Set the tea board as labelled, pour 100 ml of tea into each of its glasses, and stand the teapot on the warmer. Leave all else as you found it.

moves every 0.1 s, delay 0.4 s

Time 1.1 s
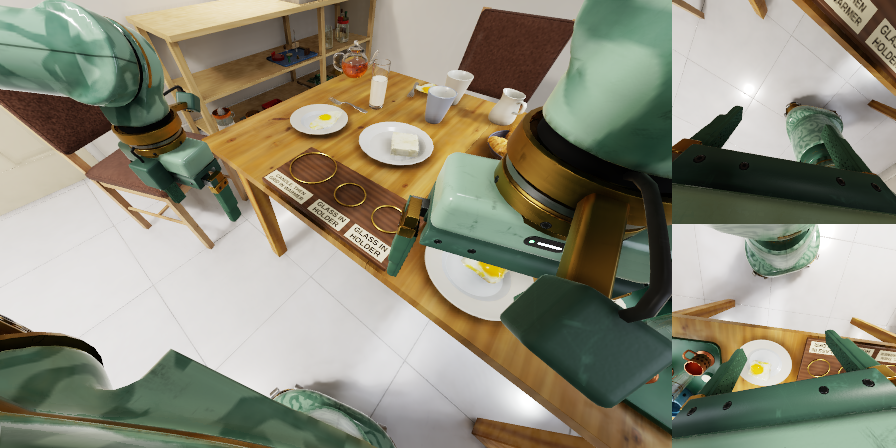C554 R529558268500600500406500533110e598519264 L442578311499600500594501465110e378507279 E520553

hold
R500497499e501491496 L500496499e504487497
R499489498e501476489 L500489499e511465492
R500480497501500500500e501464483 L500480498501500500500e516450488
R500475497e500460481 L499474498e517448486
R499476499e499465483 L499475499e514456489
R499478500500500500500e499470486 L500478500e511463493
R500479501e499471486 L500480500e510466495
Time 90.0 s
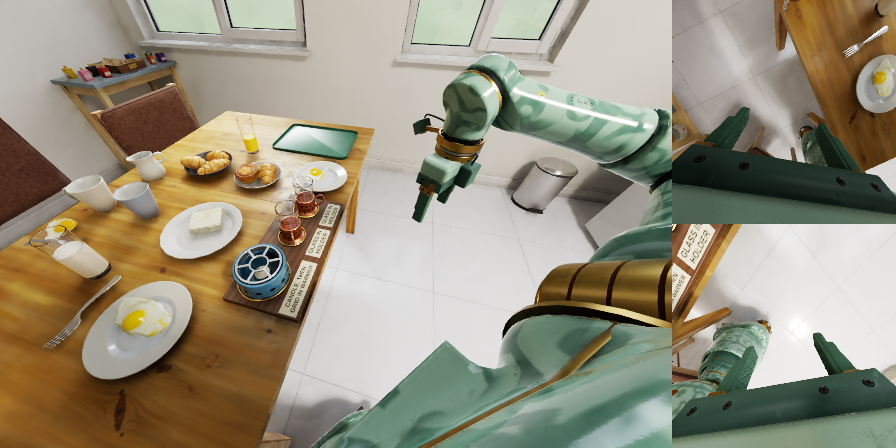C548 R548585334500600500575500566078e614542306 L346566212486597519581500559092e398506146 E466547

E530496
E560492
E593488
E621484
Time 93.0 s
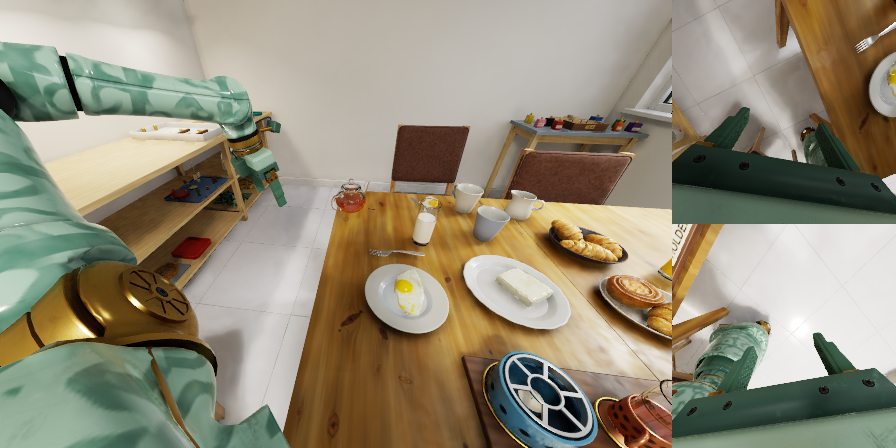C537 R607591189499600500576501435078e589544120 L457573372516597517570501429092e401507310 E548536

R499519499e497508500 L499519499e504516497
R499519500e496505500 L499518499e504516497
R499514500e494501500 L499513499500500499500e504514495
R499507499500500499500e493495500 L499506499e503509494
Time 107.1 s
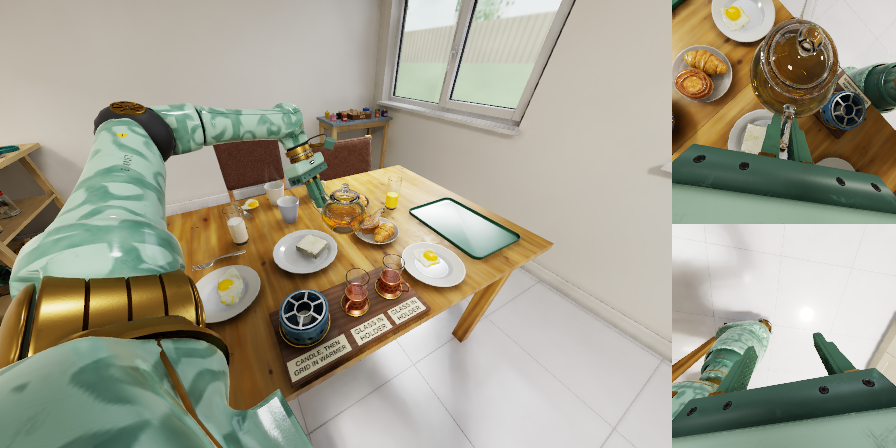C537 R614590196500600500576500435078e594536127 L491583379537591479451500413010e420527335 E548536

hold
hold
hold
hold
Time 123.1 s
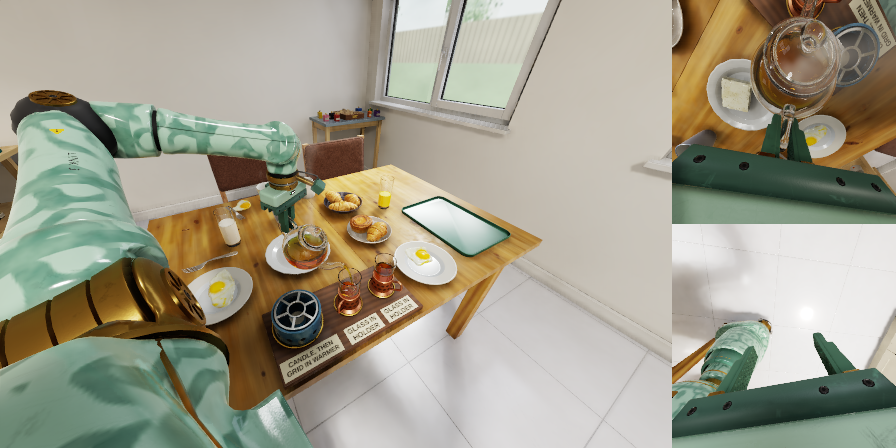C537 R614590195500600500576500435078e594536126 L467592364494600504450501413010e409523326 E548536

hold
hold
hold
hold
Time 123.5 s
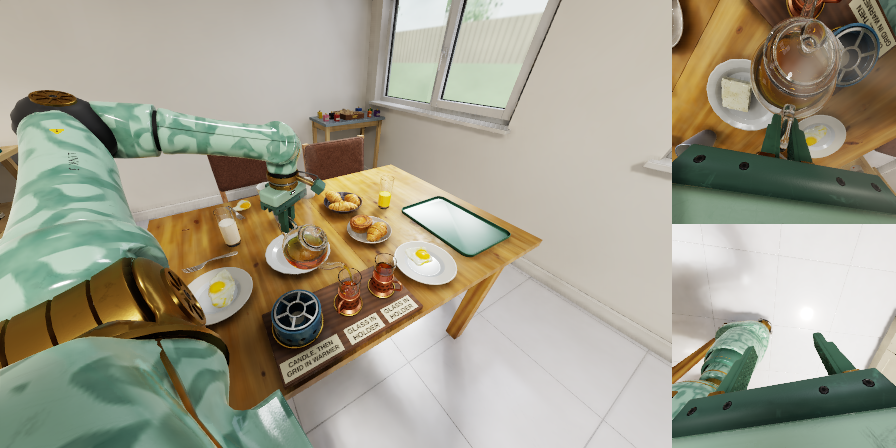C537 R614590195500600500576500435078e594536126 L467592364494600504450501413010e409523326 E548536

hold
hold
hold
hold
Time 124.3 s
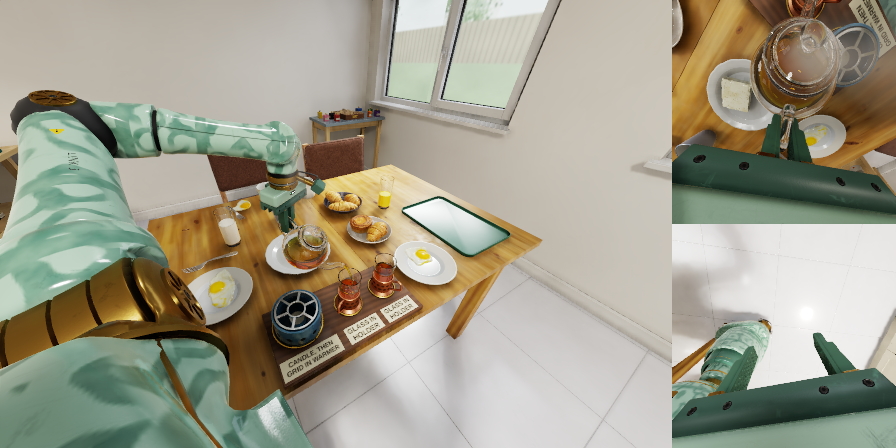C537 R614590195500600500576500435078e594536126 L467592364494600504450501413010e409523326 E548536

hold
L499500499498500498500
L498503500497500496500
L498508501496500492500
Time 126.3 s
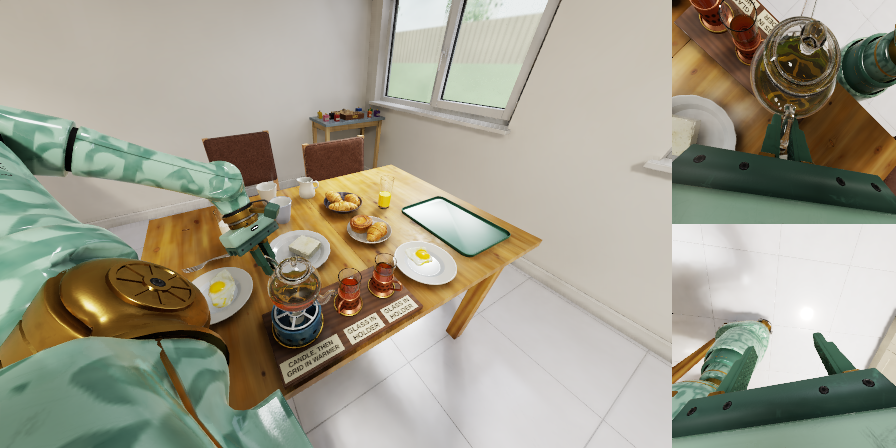C537 R614590196500600500576500435078e594536126 L462604336538590480451501413010e394518307 E548536

hold
hold
hold
L500498500
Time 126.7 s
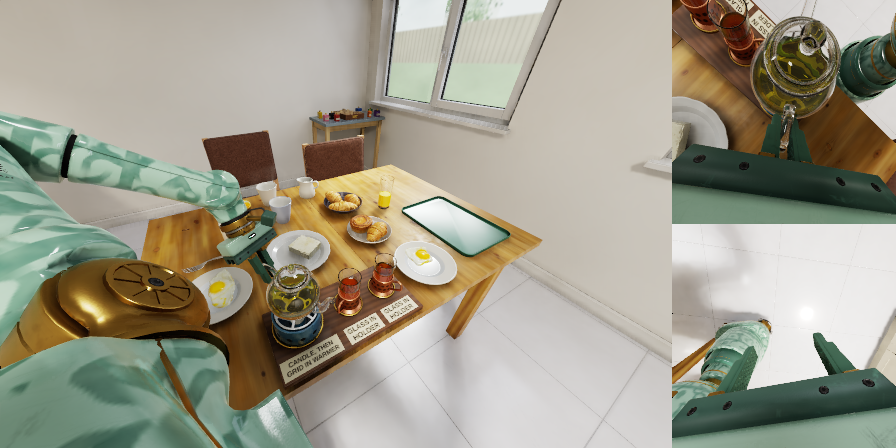C537 R614590196500600500576500435078e594536126 L461606334538590479450500413010e394518307 E548536

hold
L500498500
hold
hold
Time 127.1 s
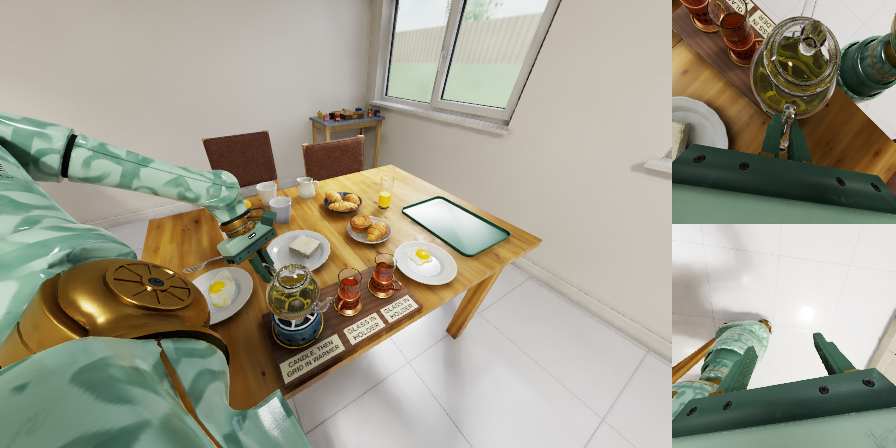C537 R614590195500600500576500435078e594536126 L461606334538590479451500413010e394518307 E548536

L500503500
L500509500
L500510500
L500508499
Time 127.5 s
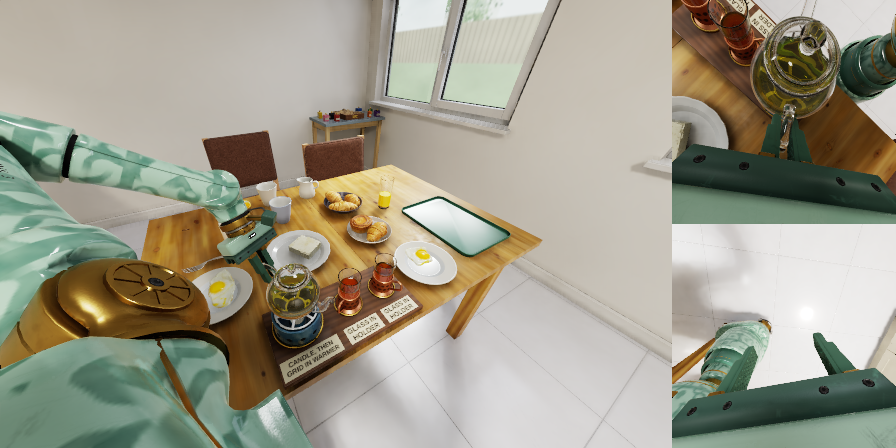C537 R614590195500600500576500435078e594536126 L461606335538590479451500413010e394518307 E548536

L500505499
L500505499500500500534
L500503499
hold
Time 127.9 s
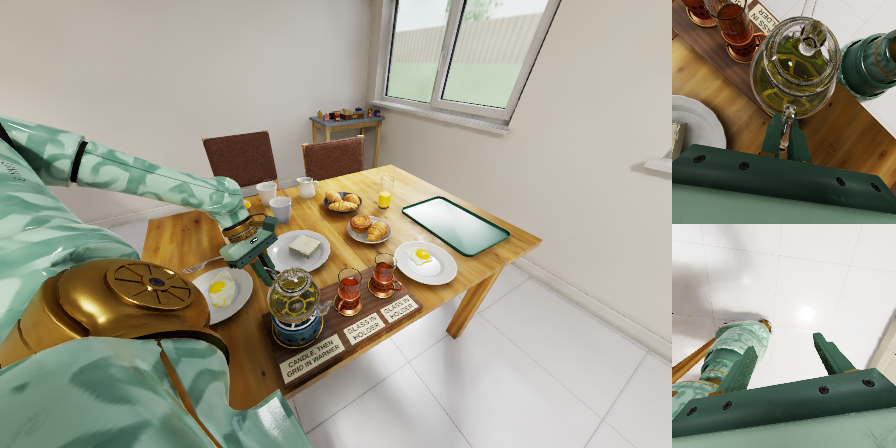C537 R614590195500600500576500435078e594536126 L461610335538590479451500413010e395520309 E548536

hold
hold
hold
L500490500
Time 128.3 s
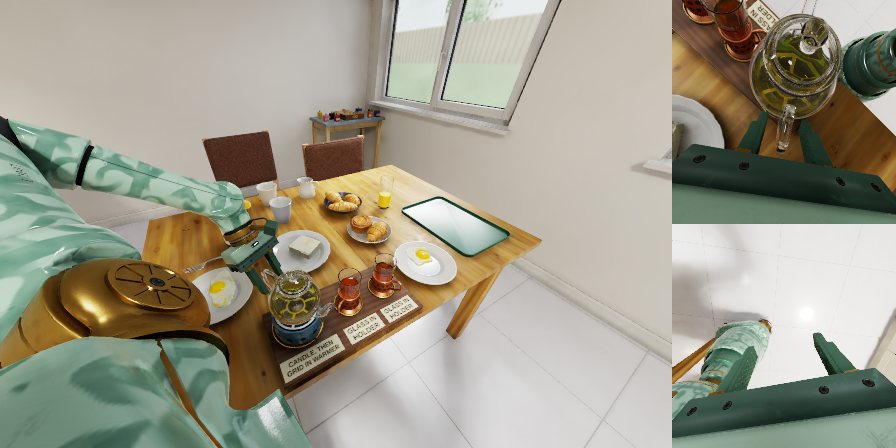C537 R614590196500600500576500435078e594536126 L461612335538590479451501413044e395521310 E548536

L500478501
L500464500
L500454500
L500450500
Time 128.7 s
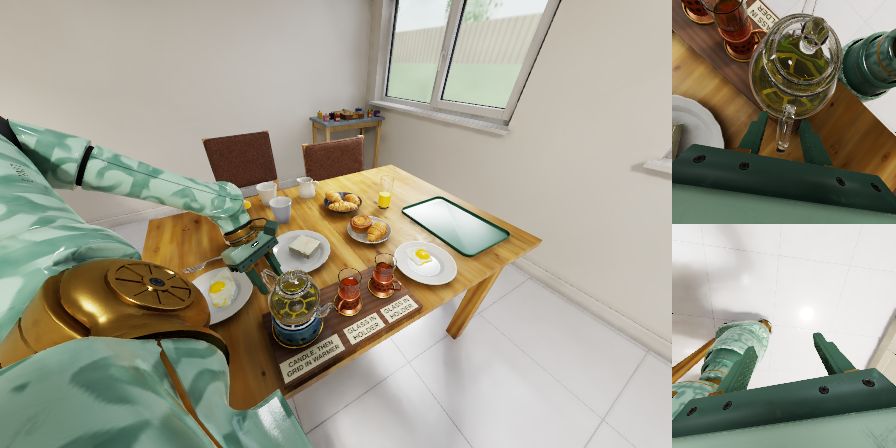C537 R614590196500600500576500435078e594536126 L461611335538590479451500413044e395521310 E548536

L500451500499500499540
L500461500499500499540
L500474500500500500540
L500487500500500500526
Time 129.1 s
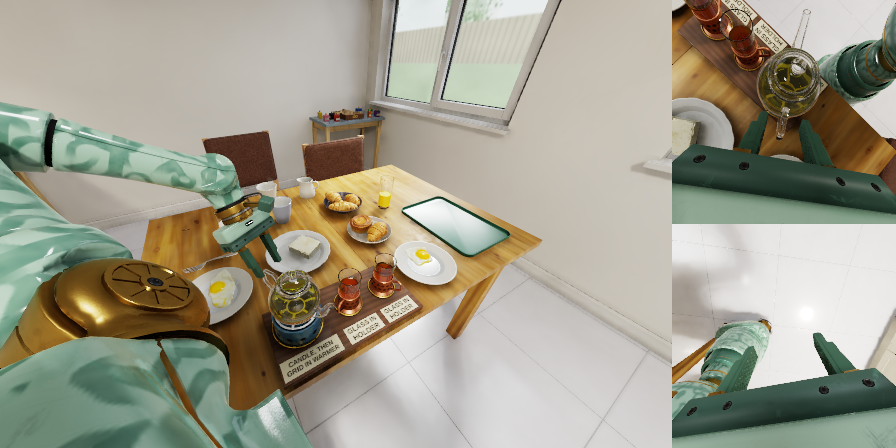C537 R614590196500600500576500435078e594536126 L461593335538590479451501413044e394513302 E548536

L500495500
hold
hold
hold
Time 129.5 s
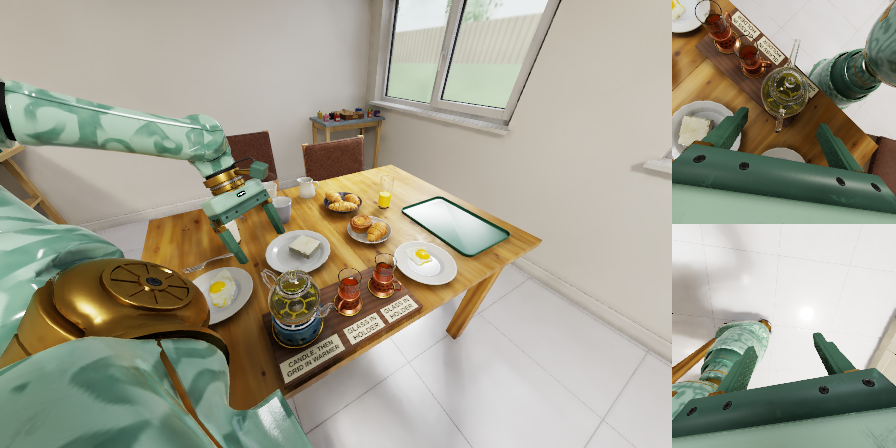C537 R614590196500600500576500435078e594536126 L461581335538590479451501413108e394509297 E548536

hold
hold
hold
L499500500
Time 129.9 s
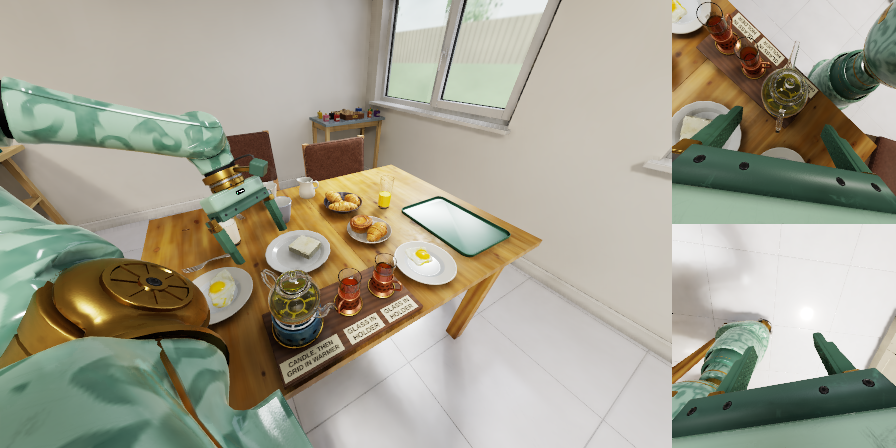C537 R614590196500600500576500435078e594536126 L461580335538590479451500413110e394509297 E548536

hold
hold
L500500500
hold
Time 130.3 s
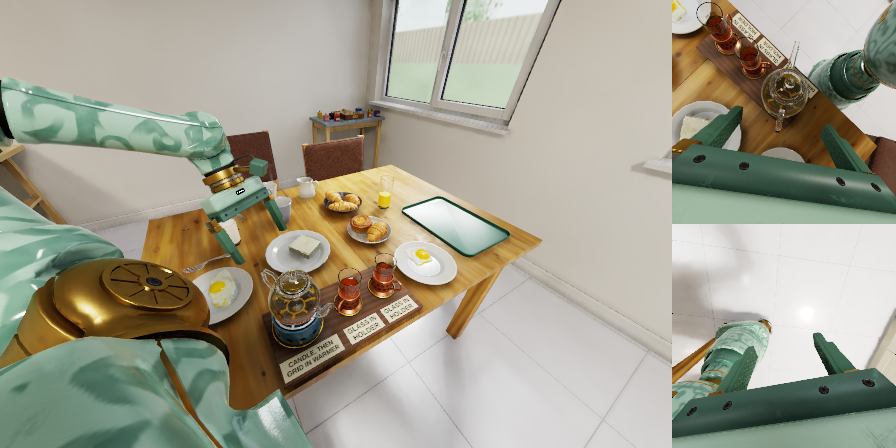C537 R614590196500600500576500435078e594536126 L461580335538590479451500413110e394509297 E548536

hold
hold
hold
hold
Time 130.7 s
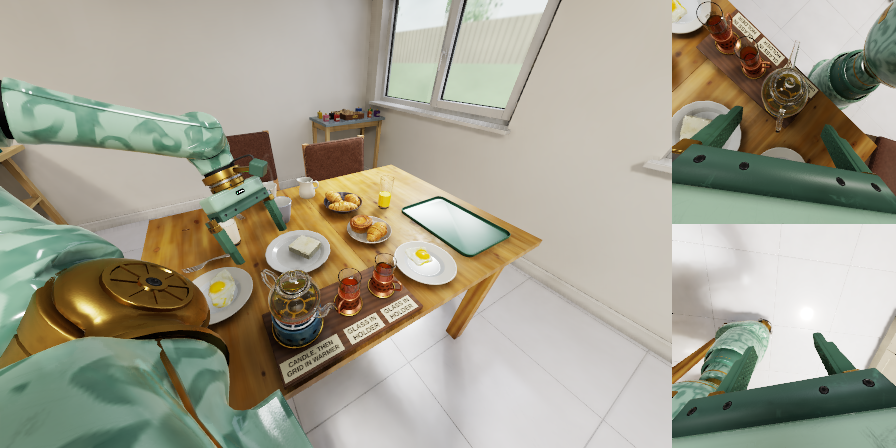C537 R614590196500600500576500435078e594536126 L461581335538590479451500413110e394509297 E548536

hold
hold
hold
hold
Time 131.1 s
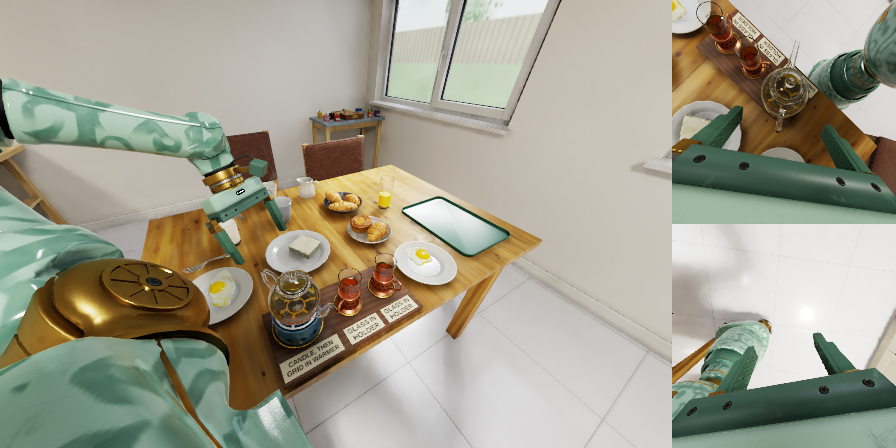C537 R614590196500600500576500435078e594536126 L461581335538590479451500413110e394509297 E548536

hold
hold
hold
hold
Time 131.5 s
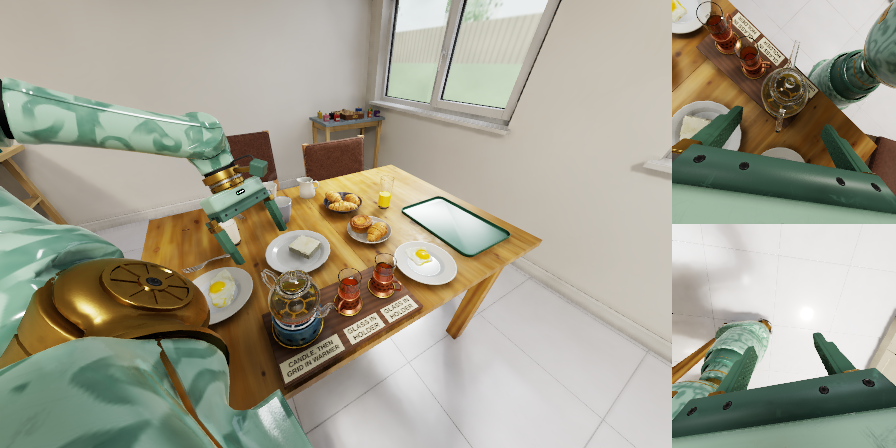C537 R614590196500600500576500435078e594536126 L461581335538590479451500413110e394509297 E548536

hold
hold
hold
hold
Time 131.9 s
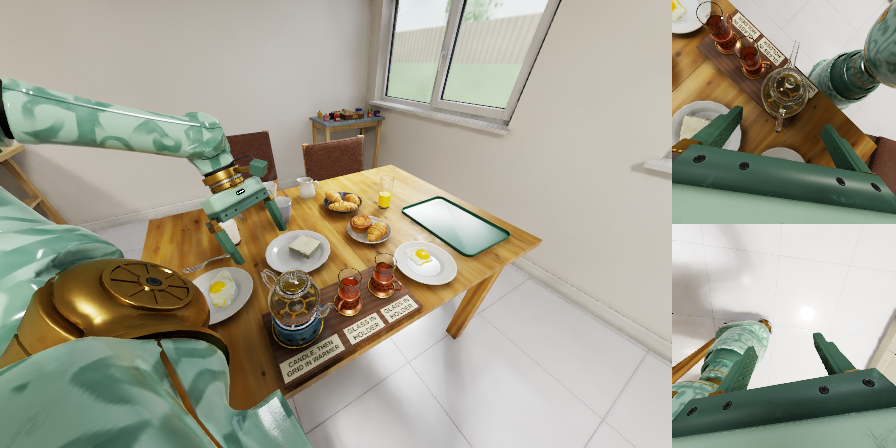C537 R614590196500600500576500435078e594536126 L461581335538590479451500413110e394509297 E548536

done
